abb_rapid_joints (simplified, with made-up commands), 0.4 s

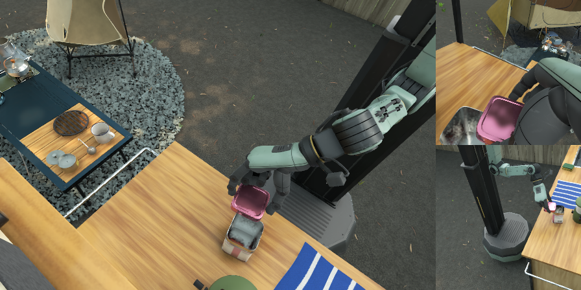R joints 12 -9 120 -26 -75 74, 517 -162 956, 42 8 -90, 19 -98 0, 51, tips 20 9 149, 19 104 150, 8 54 76, -14 52 67. Torso joints 763. Camera 793 -107 1523, -50 -30 -82, -60 79 8
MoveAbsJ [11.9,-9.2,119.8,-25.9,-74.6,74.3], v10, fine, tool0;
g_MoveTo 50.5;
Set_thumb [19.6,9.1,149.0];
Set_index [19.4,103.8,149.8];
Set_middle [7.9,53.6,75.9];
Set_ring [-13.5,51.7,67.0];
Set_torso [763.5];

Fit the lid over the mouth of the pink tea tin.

MoveAbsJ [6.4,-8.6,116.4,-30.8,-70.9,81.1], v100, fine, tool0;
g_MoveTo 35.5;
Set_thumb [20.5,30.0,147.9];
Set_index [20.6,83.2,149.0];
Set_middle [7.9,52.8,76.6];
Set_ring [-13.5,51.7,66.9];
